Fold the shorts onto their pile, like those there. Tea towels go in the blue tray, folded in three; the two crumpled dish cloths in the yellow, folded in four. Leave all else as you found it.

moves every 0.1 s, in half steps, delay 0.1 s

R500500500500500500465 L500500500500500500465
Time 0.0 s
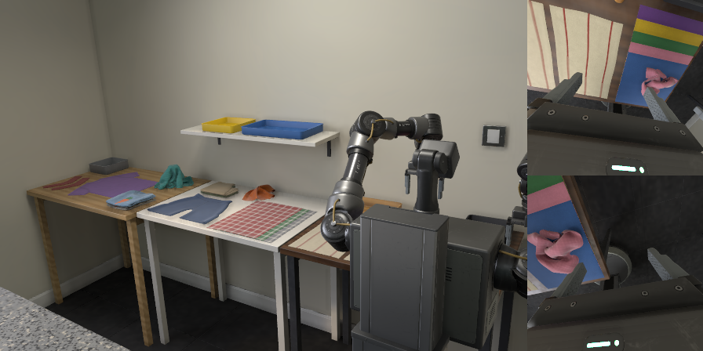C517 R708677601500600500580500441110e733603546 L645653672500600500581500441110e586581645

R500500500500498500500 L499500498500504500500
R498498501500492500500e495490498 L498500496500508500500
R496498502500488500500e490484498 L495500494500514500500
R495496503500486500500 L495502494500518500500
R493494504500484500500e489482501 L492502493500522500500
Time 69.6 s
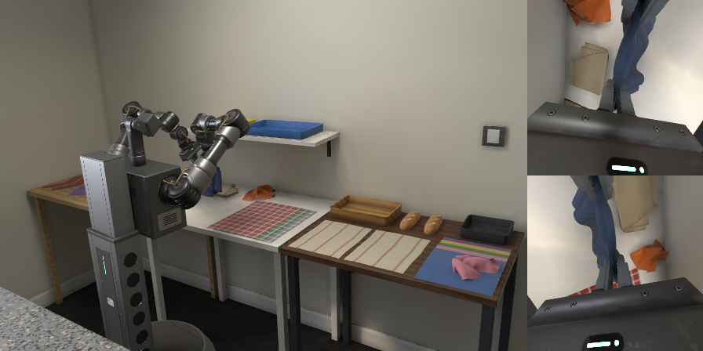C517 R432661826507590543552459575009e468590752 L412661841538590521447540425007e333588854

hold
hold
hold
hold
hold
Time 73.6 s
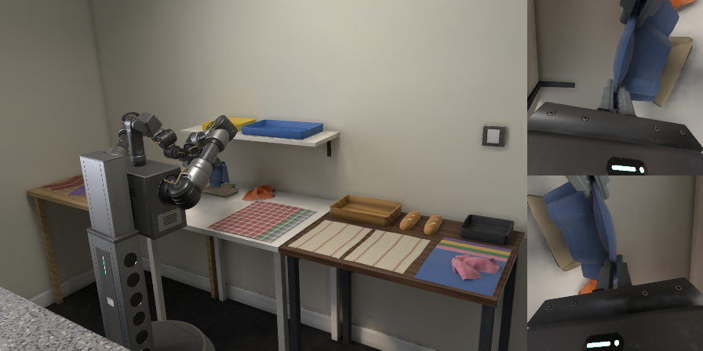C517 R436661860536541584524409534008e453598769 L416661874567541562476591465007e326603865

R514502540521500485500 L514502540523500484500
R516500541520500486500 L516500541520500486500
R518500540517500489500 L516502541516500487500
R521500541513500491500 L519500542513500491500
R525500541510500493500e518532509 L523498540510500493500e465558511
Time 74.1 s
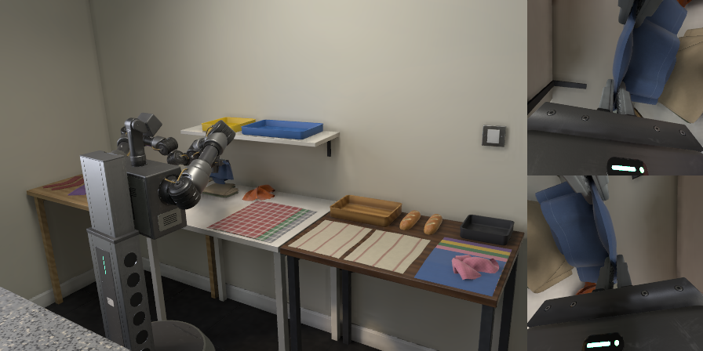C517 R440661870540523589514403519008e450605774 L420662885570523568487597481007e319620872

R530500541506500495500e521530505 L529496539506502495500
R534500541505500497500e522530504 L531496540506502495500
R531500540505500497500e516528505 L531496540
R526500538e513524504 L526496538504502496500
R523498531504498498500e509518504 L524498530
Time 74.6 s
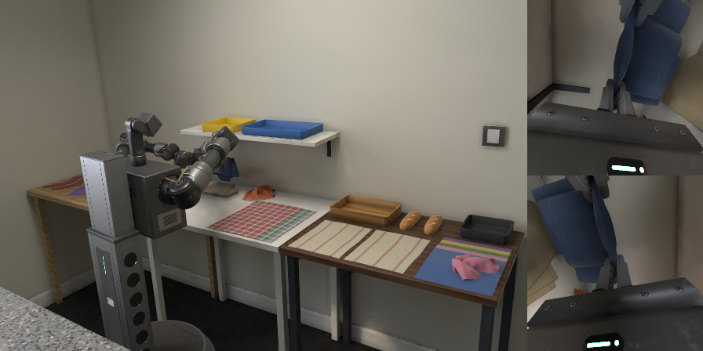C517 R447662881541517590510401514008e453612776 L426662895571517569490598486007e315630874

R518498522e508514503 L518498522504502498500
R513498512502500499500e507512501 L512496510
Re503504501
hold
hold
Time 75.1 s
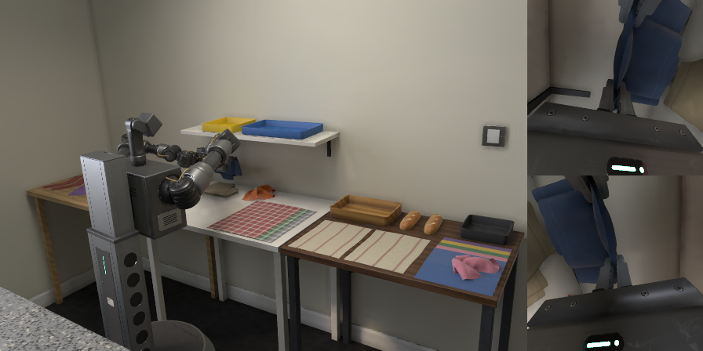C517 R450662885540515590509401513008e455615777 L429662899571515568491599487007e317632874

hold
hold
hold
hold
L500498500
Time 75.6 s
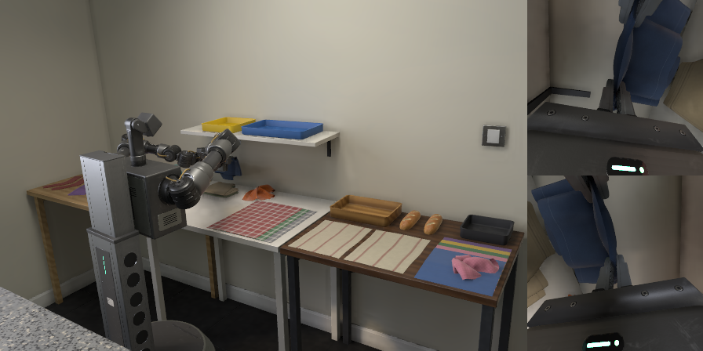C517 R450662885540516590509401513008e455615777 L429662899572515568491599487007e317632874

hold
hold
hold
R499506498 L499504498
R498512496498500501500 L498510496498500501500
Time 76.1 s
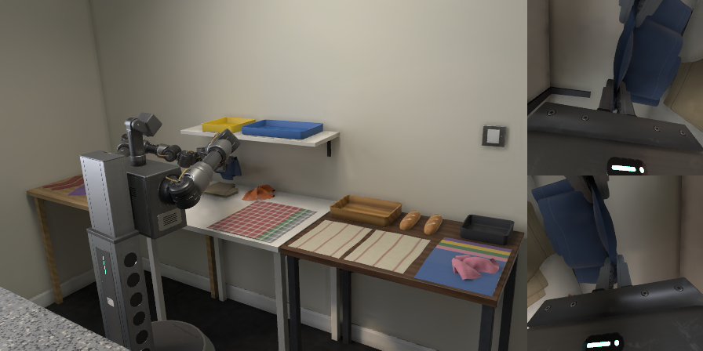C517 R450662885540516590509401513008e455615777 L429662899572515568491599487007e317632874

R498518496 L498518496
R498520496498500501500 L498520496496500502500
R497524495496500502500 L498524496496500502500
R497524495496500502500 L497522495496500502500
R496524493496500502500 L497524495496500502500
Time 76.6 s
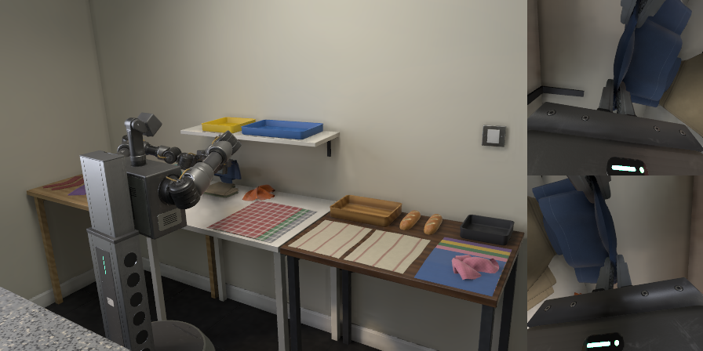C517 R449667884540518590511402515008e455617777 L429667899571518568490598485007e317633875

R496524493496500502500 L497522495496500502500
R496522493496500502500e513522500 L496522493496500502500
R496522493e515524499 L496520493496500502500
R495522491496500502500e513522500 L495520491497500504500
R495520491e507514501 L495520491
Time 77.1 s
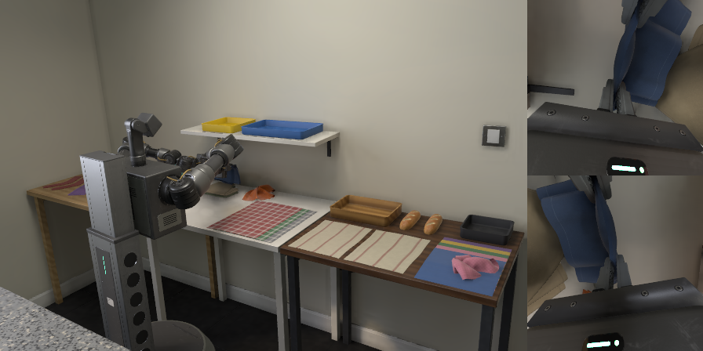C517 R448673883540521589512402518008e457622777 L428672897571521567488598482007e317636875

R495518489497500504500e504508500 L494520488496500502500
R493520490 L492520488496500502500
R492518488496500502500 L492518488496500502500
R492520488496500502500 L492520488496500502500
R491518487496500502500 L492520488496500502500
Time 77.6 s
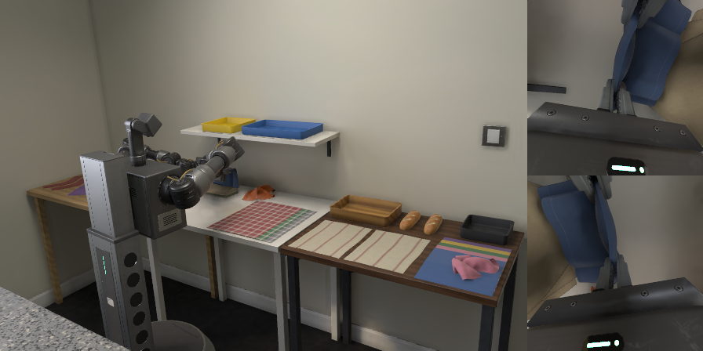C517 R447677880539525589514403521008e459624778 L427677894570525567486597479007e317638875

R490520485497500504500 L491520487497500504500
R490520485496500504500 L490520485496500504500
R490520485495500503500 L489518483495500503500
R491516487495500503500 L490516485495500503500
R492512488 L492514488
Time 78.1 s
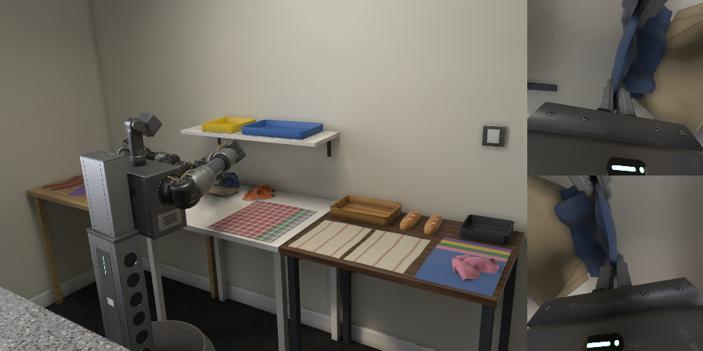C517 R444682877539529588516404524008e460627778 L424682891570529566484596476007e316639875

R495508494 L495508494e503494501
R498504496 Le505490502
hold
hold
hold
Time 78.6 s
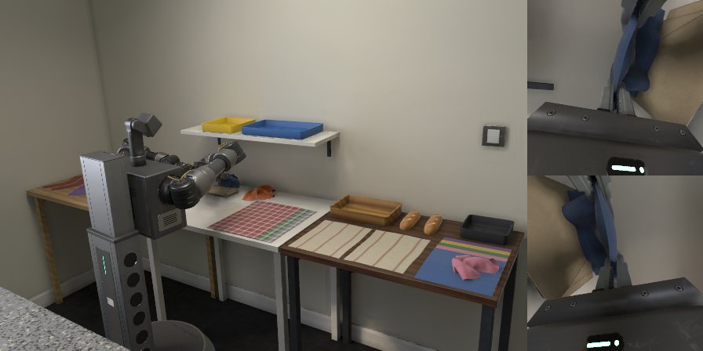C517 R443684876538530587517405525008e460628778 L423683890570530565483595475007e316638875

R498502496498500501500 L498502496498500501500
R496504493 L494504492
R492504488496500502500 L492504488497500504500
R488506486497500504500 L488506486497500504500
R487508484496500504500 L488506486497500504500
R489508483e500500500 L487510484496500504500
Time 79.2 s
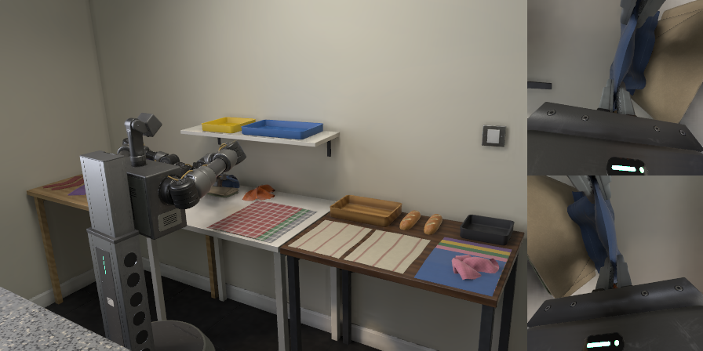C517 R442684874538532587518405527008e461629778 L422684888569532565481595473007e316638875

R489508483496500502500 L489510483
R489508483495500503500 L489510483496500504500
R491510487 L490512485
R492510488496500504500 L492510488495500503500
R492512488 L492514488
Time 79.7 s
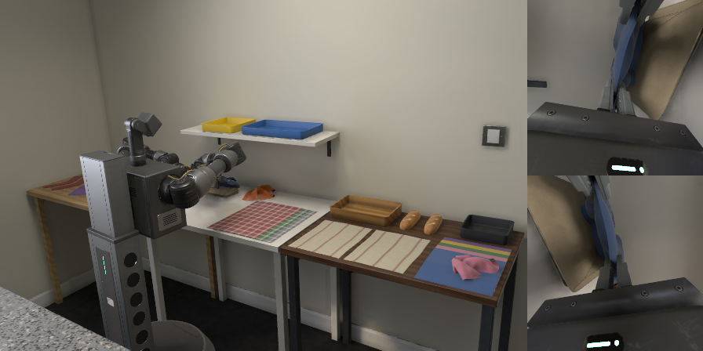C517 R439687870537536586521407530008e461630778 L419686884568536564479593471007e317637875

R491512487495500503500 L492512488495500503500
R494512488 L492512488496500504500
R494512488495500503500 L493512490
R495512489496500504500 L493514490497500504500
R494514492496500504500 L494516492496500504500
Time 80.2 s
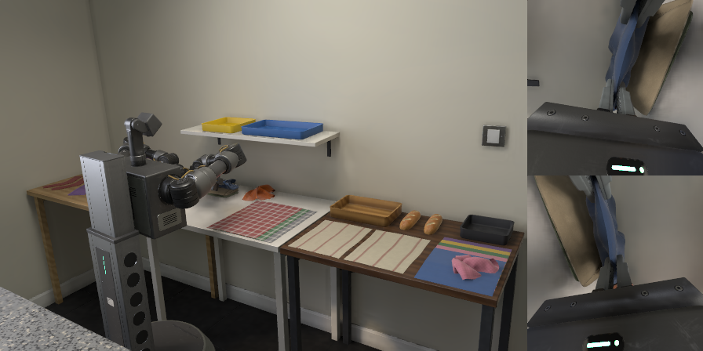C517 R437690867536540584523408533008e461632778 L417690881567540562476592467007e318636875

R495518494496500504500 L496516493494500505500
R496520493493500504500 L497518495493500504500
R497518495493500504500 L496518496493498504500
R498514496493500504500 L496516497493498504500
R499508498
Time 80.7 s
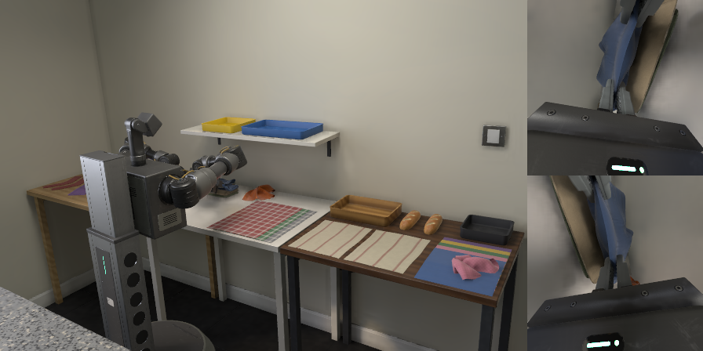C517 R436694865535545582526411538008e461634778 L416694880566545560474589463007e320636875

L500504500
R500500500 L500500500
hold
hold
R500500500501500502506 L500500500500502500506
R499498498501500502512 L499498498500502500512
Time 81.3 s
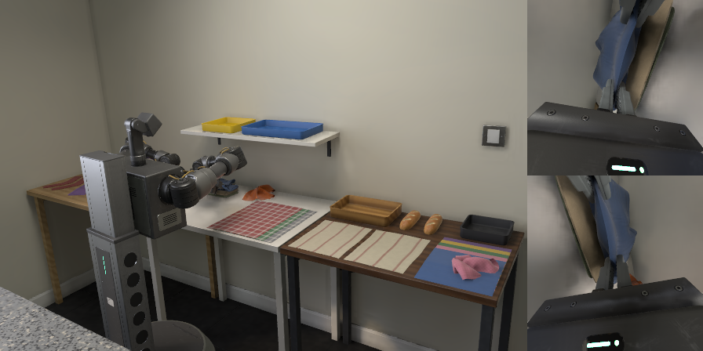C517 R436695865534547582527412539008e462634778 L416695879565547560473588461007e321636875

hold
R499498498502500499506 L499498498502500499509
R499498498e495494503 L499498498
L498498496
R496498496 L497496495
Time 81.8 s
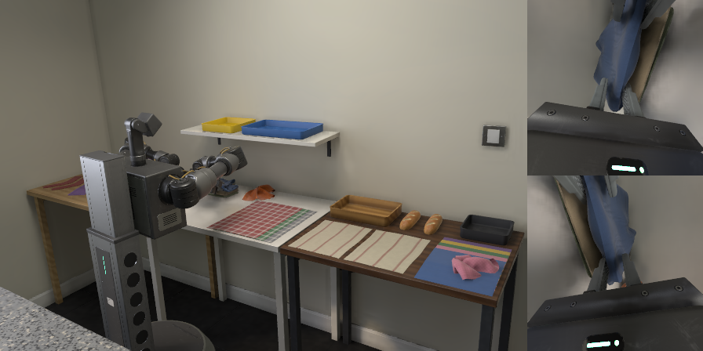C517 R436695865534546582527412538026e462634778 L416695879566546560473588462026e320637875

R494498492 L494498492
R491498487 L492498488499500503500
R490496485498502501500 L490496485
R487496482 L488494481498500501500
R483496480498500501500 L485496479
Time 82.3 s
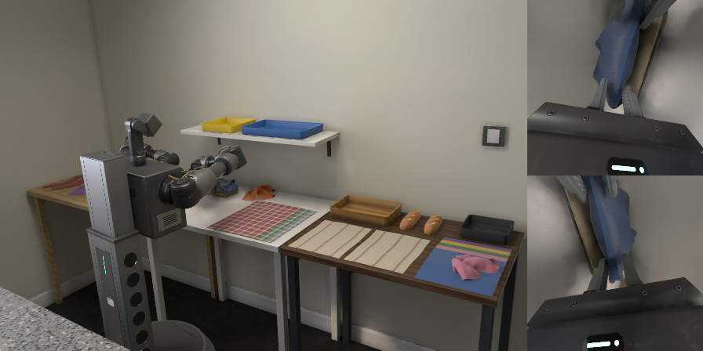C517 R434694863534546582528412538026e461634778 L414694877565547560472588462026e321634875

R482496478498500501500 L484496477498500501500
R482494478498500501500 L484496477
R481494476498500501500e487486502 L484494477497500504500
R483494475496500502500e482474505 L482494478
R484490472494500505500e481462503 L482490473494500505500
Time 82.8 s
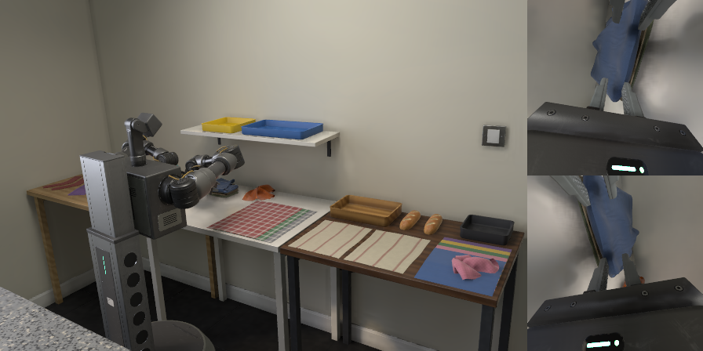C517 R430693857534548581529413540026e459633779 L410693871565548559471587460026e326628873

R483488471488500508500e483448497 L481488471488500508500
R481486467483500511500e487438491 L482484469484498513500
R480482465480500514500e493436486 L481484467480498514500
R484484468480500514500e496444484 L484484468480500514500
R489486474483500511500e504460485 L487486475484500513500
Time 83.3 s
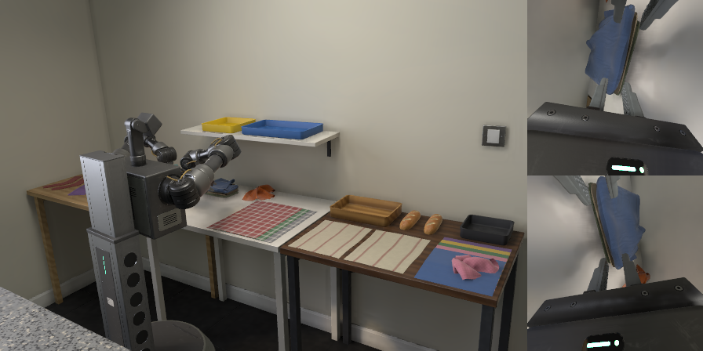C517 R426690850529558576535420548026e455620778 L405690864561558553465580452026e332615869

R493492486490500507500e500476491 L493492486490500507500
hold
hold
hold
hold
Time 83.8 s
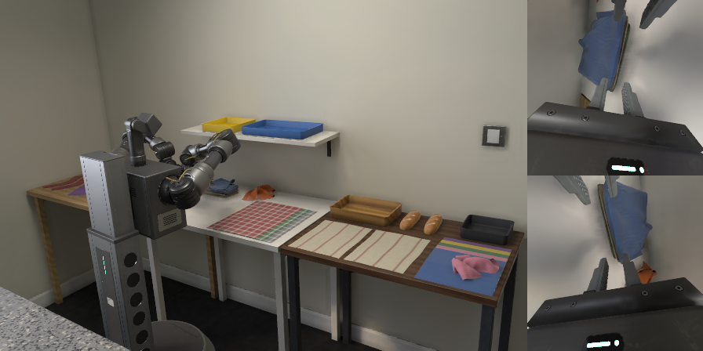C517 R424688846526565571539426554026e455615776 L404688861558566549461574446026e330610867

R511500490495496498500e504484491 L503498487498504505500
R522500482491494496500e512468480 L506498477497508513500
R537498470486490494500e526464471 L509496464497512517500
R542498463483488493500 L511496459497516521500
R551498459480486492500 L511494452495518525500
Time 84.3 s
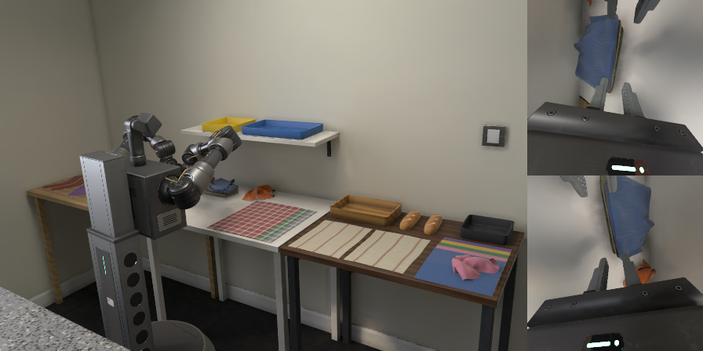C517 R428688844525568568535428559026e457610773 L405688857555570545454571447026e333607866

R556500456479484490500 L512494449494520528500
R559500452477482489500 L512494444493522530500
R560500450474482488500 L515492441493522530500
R556498451474482488500 L515494436494524532500
R555500454474482488500 L515496436494524532500e551466463
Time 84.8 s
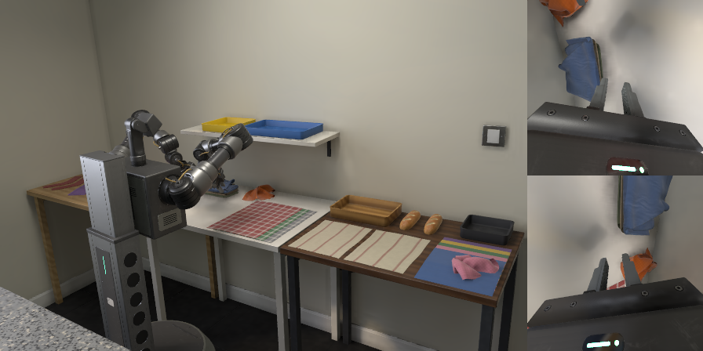C517 R441688833523578558520438576026e471607763 L408687844544584533430555454026e341600860

R549500460474482488500 L514498439493522530500
R545500464475482490500 L515498441494522528500
R537502470478480491500e520488472 L519500439494526523500
R535504476481476494500e523494470 L520502438496530518500
R532506479482472496500 L525502434494532514500
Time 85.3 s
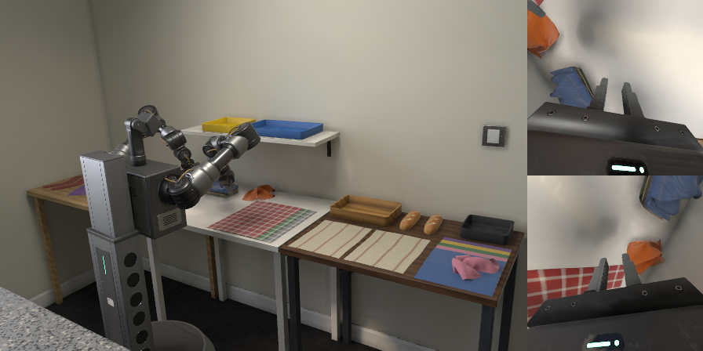C517 R453688823522587544502454589026e478604754 L411686829527594521411533468026e353594852

R535506480482470496500 L526504431496532513500
R533508481482470496500 L529504429494534514500
R535508485482470496500 L528506427494534514500
R534510487480470497500 L528506427494534514500
R532512488479470495500 L530508427496534513500e554502457
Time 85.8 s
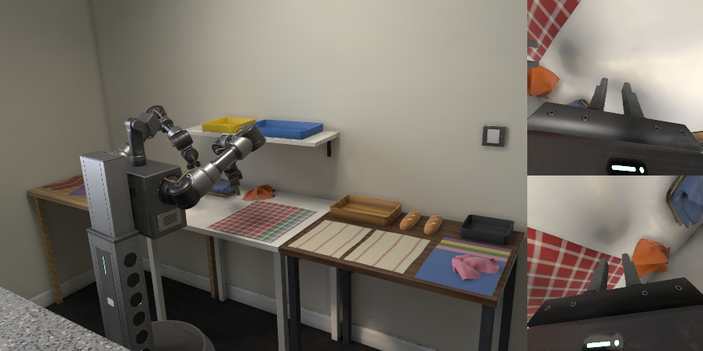C517 R461690818515592535477469592026e484605748 L418687812520598510402520493026e365594845

R530514489479470495500 L531508428496534513500e553502455
R529512490482468496500 L532508430495532512500e552506456
R526512494482470496500e501510506 L534508434495532512500e552510456
R522514495482470496500 L534510438495530512500e551512454
R517514498480472497500 L535510444495528512500e546512454
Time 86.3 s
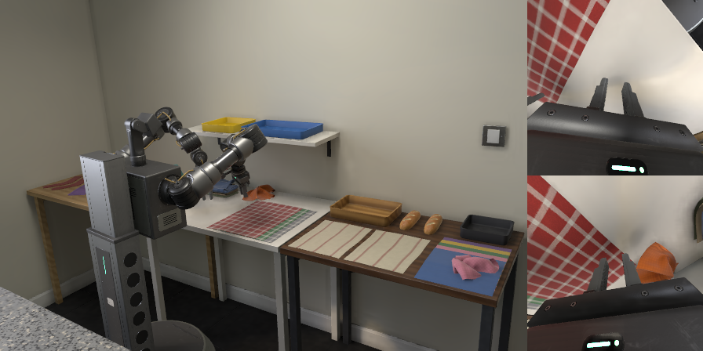C517 R469693816511597523453485587026e485606747 L426689795510599502403509521026e378595834

R513514498482472496500 L535512449496528511500
R507514501486470498500 L537520454497528508500
R504516503487468502500 L542526454500528504500
R504518503488468504500 L544534458502526504500
R501520502488468504500 L543540460504524503500
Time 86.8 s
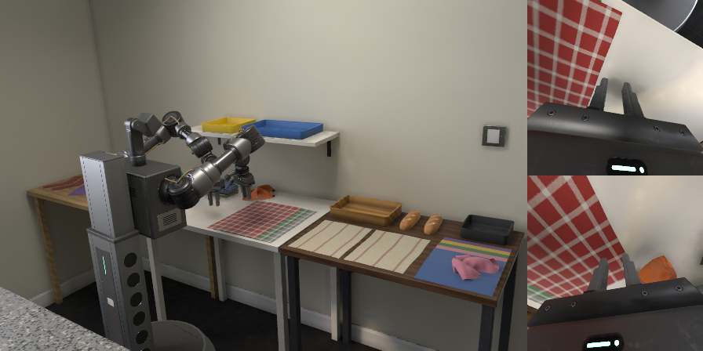C517 R472697816508599512432497573026e483608752 L435693782502600498410502543026e390599822

R500518500490472503500 L536538469503520501500
R500514500492478502500 L528530475502516499500
L515516486
L505506493500504500500
R498500501
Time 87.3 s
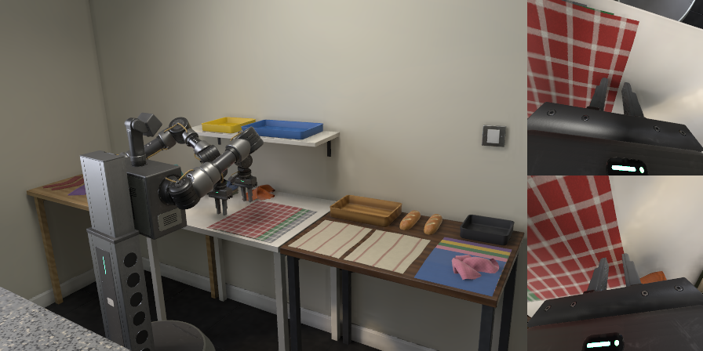C517 R472701816504600505418501557026e481610755 L443701775500600500418500557026e398605811

R498500501500500500500
hold
R500506500 L501506502
R500520500 L501518502
R500530500 L502530499
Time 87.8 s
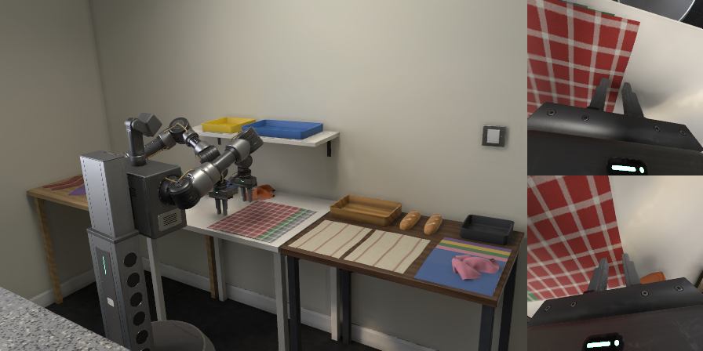C517 R472701816504600505418501557026e481610755 L443701775500600500418500557026e399605811

R501536502501498502500 L502534499
R500528500 L500526500
L500512500
hold
hold
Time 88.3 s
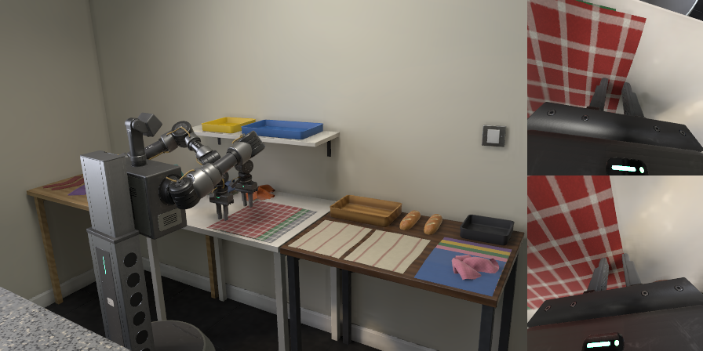C517 R472708816503600505418500557026e482614756 L443708775500600500418500557026e401610811

R500500500
hold
R500502500 L500502500
R500504500 L500504500
R500506500 L500506500
R501508502 L500506500
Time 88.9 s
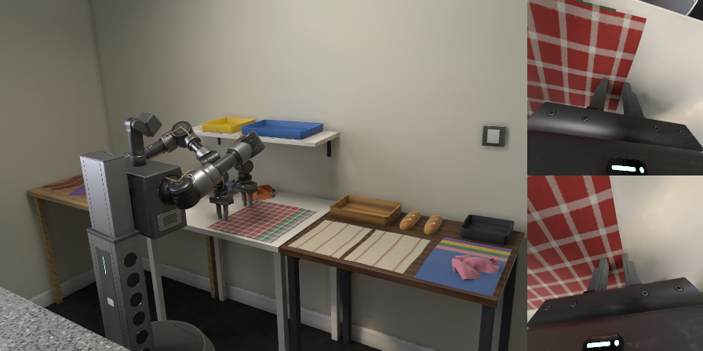C517 R472708816503600506418500557026e482615756 L443708775500600500418500557026e401610811

R501508502 L500506500
R500506500 L498506501
R500506500 L498506501
L501506502
R500506500500500500500 L501506502500500500497
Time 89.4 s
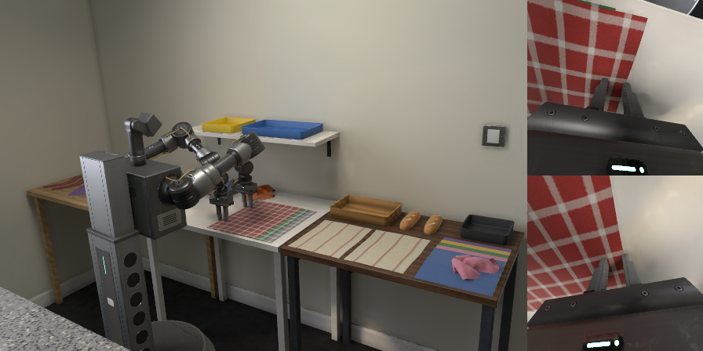C517 R472709816504600506418500557026e482616757 L443709775500600500418500557026e401611811

R500508500500500500495 L501506502500500500494
R502506499 L502506499
R504506498500500500490 L504506498501500502494
R505506497 L505506497
R505506497501500502494 L504506498501500502496
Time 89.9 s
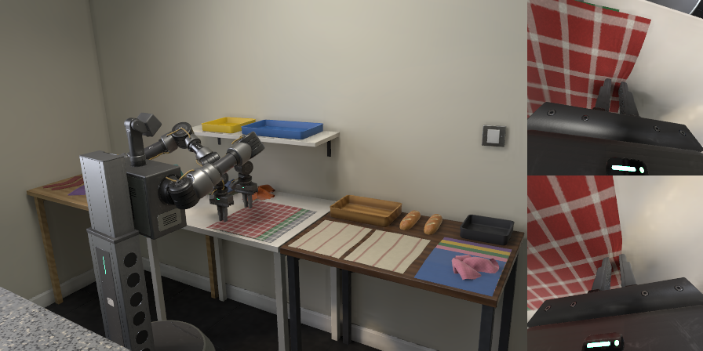C517 R472709816504600505418501557016e482616757 L444709774501600500418501557015e401611811

R507508496 L505506497
R505506497501500502495 L505504497500500500495
R507506496500500500495 L505506497500500500495
R505508497 L504506498
R505508497 L505506497
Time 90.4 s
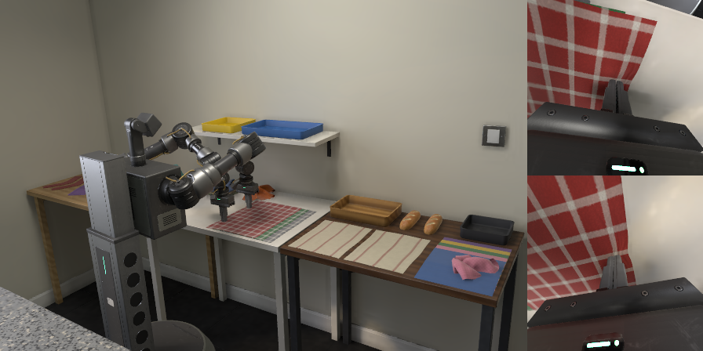C517 R474709815504600506418500557000e483616755 L445709774501600500418500557001e402611810

R504506496
L505506497
R505508497
hold
hold
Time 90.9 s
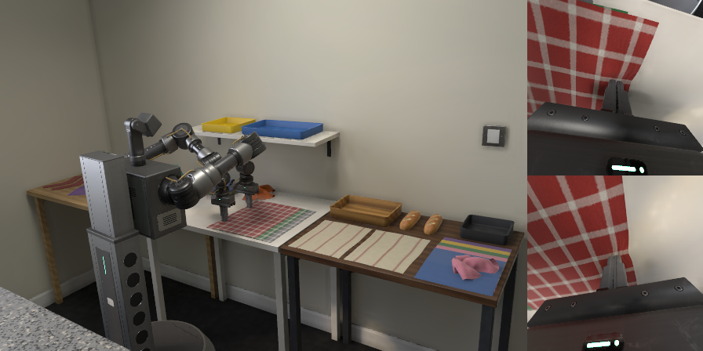C517 R474709815504600506418500557000e484616755 L446709773501600500418500557001e402611809

hold
R499506498 L497504499
R492506497 L490504498
R482506496 L482504496
R472506494 L472504494
R468506494498500501500 L468504494
R469506496 L467504497499500503500
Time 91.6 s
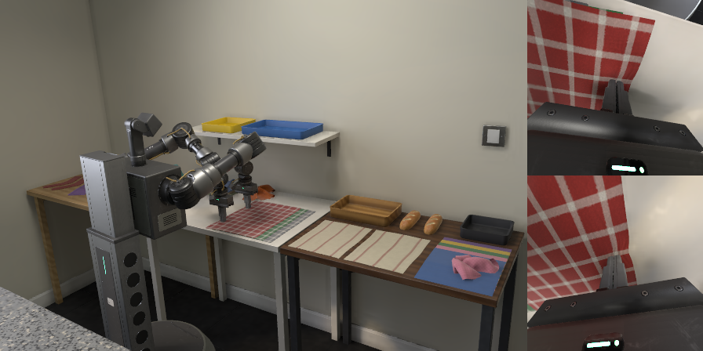C517 R472709814504600506418500557000e484615755 L443709773501600500418501557001e401611810

R470506497 L470504497
R470506497 L470504499
R470506499 L470504499
R470506499 L469504500
R469506500 L469504500
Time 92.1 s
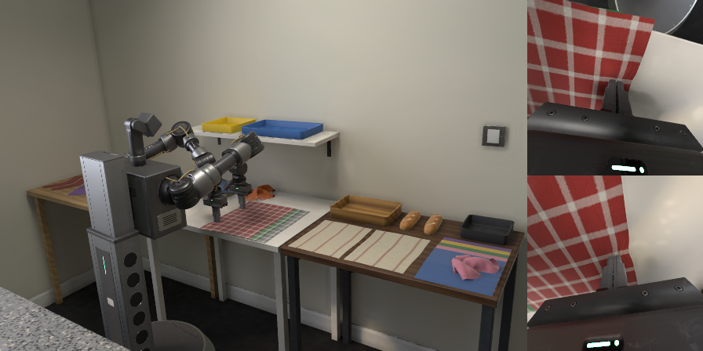C517 R464709813504600505418500557000e482615757 L436709772500600500418500557001e400610814

R469506500 L470504502
R471506501 L471504501
R474506502 L474504502
R479506502 L476504501
R480506501 L480504501
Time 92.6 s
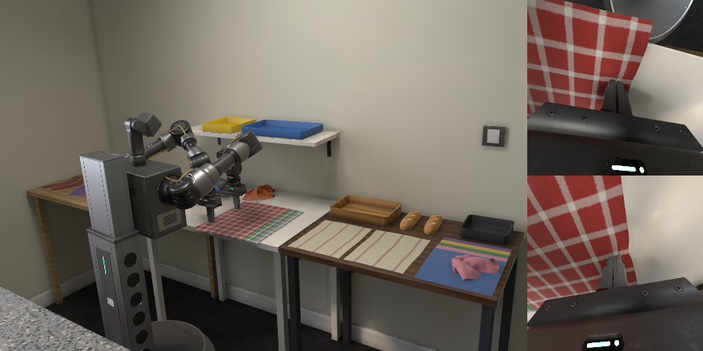C517 R458709813504600505418501557000e479615759 L429709772500600500418500557001e398609817

R487506500 L487504502
L494504501
hold
hold
hold
R500496500 L498494501
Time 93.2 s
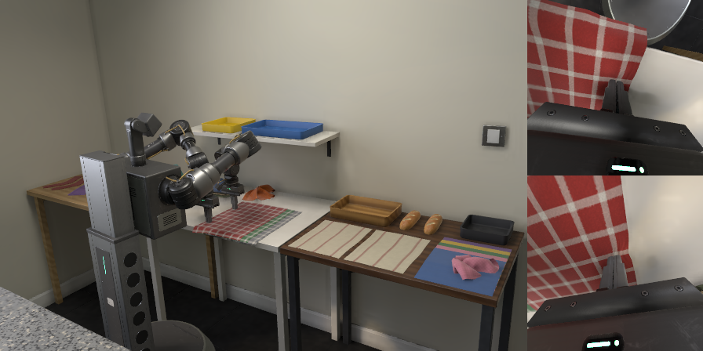C517 R455709814504600505418500557000e479615760 L427709772500600500418500557001e397609818

R502486499 L498486501
R504476498 L498474501
R504468496 L498468501500500500495
R506468495501502502500 L499468503
R508472494501502502509 L499474503501500502509
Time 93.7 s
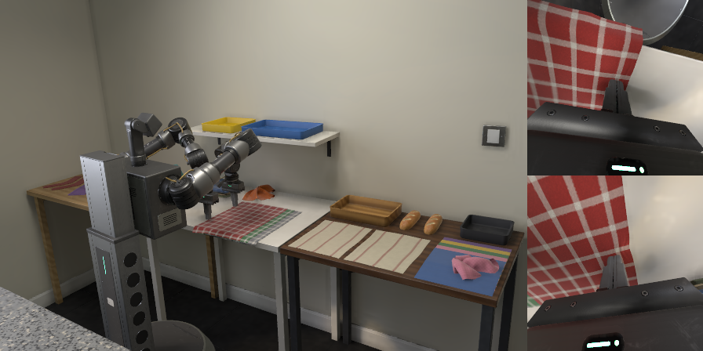C517 R456704813504600505418500557000e479612759 L426704773500600500418500557000e396606818

R512480492500504500500 L500480504501498502500
R514484488500506500515 L501484506500494500516
R519488484500512500500 L499486507500490500500
R523488479498518501508 L498488510500484500507
R532488475498524501500 L500490513500480500500
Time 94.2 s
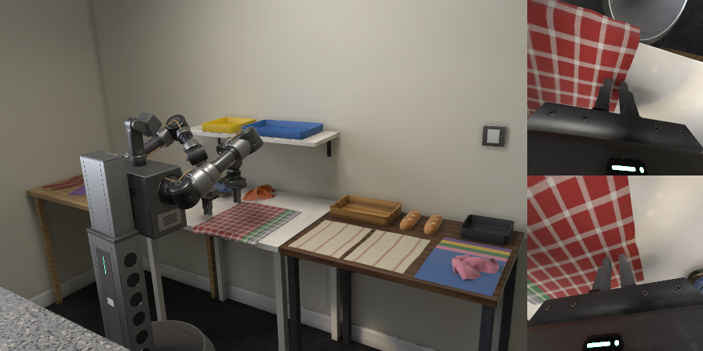C517 R460700810504600505422499562022e481609755 L426699774499600500415499553022e394603819

R535490471499526503507 L501490515500476500508
R539490467499530503500 L502490517500472500500
R540492464497532504508 L503490519500470500507
R542492463497536504500 L503492519500468500500
R542492463497538504507e525496461 L503492519500466500507
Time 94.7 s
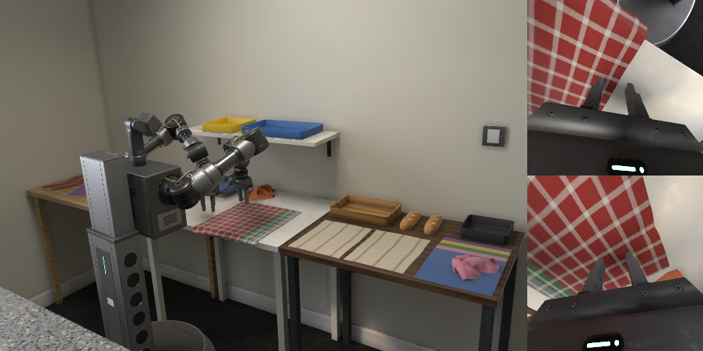C517 R469697803502600503439499579038e487609747 L427697778500600500406500533038e392602823

R544492462498538501500e522494460 L504494521500464500500
R545494460498538501507e519490459 L504494521500464500508
R543496460496538502500e519494459 L505496520500464500500
R541496461497538504508e520498461 L506496517500466500507
R539498462497536504500 L509498518501466502500
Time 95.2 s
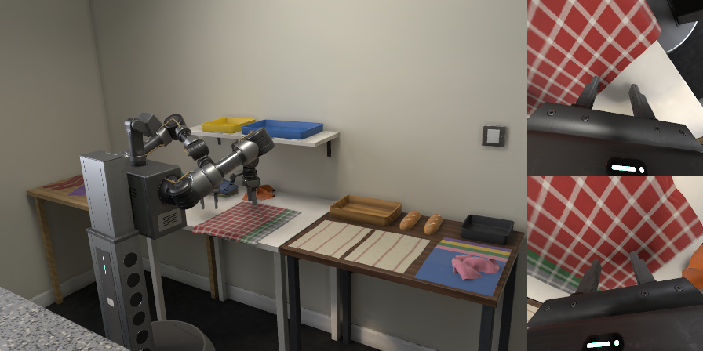C517 R479696793501600501468499595059e493608736 L428696783500600499400500503059e390603826

R536498464499534503507 L509498518501468502507
R533500463498530501500 L510500515502468499500e499500503
R530502462500530500507e512496462 L513500516502468499507e497500504
R528502457500532500500 L513502518500466500500e500506504
R525504452500534500507 L516504519500464500507
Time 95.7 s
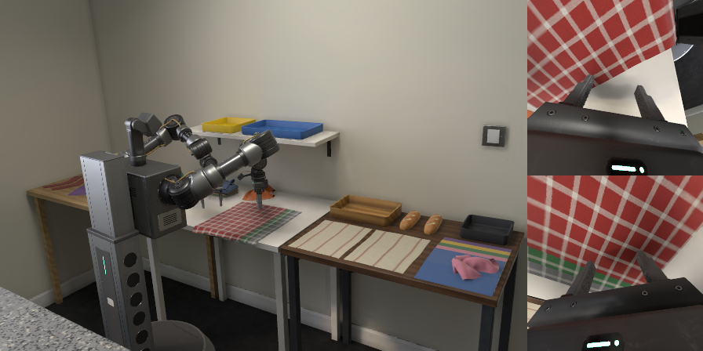C517 R488696784499600500496500600074e498608727 L431695787499600500403499475074e389604828

R524506445498534501500 L517506520500464500500
R525508443500534500508 L519508520500462500508
R522508442500532500500 L519510520500462500500
R518510442500532500507 L518510518502464499507
R515510445497530499500 L516510519502466499500
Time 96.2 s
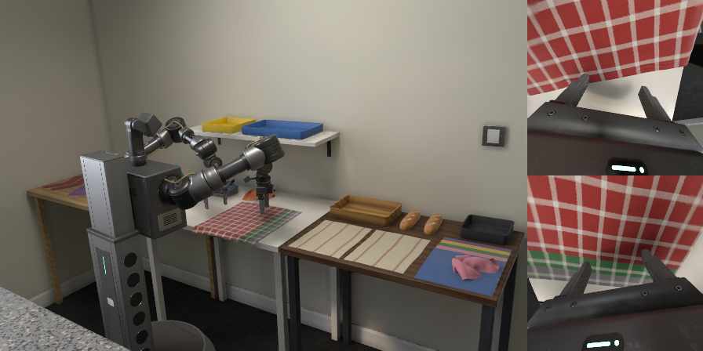C517 R494697770499600501524499597095e503610713 L435697792499600500416499446095e390607829

R512512449498530501507 L516512519500466500507
R511512456500526500500 L514512515500470500500
R509512460500524500507 L511512512500474500507
R506512468500520500500 L508512507500478500500
R503514479500516500500 L505514506500482500500
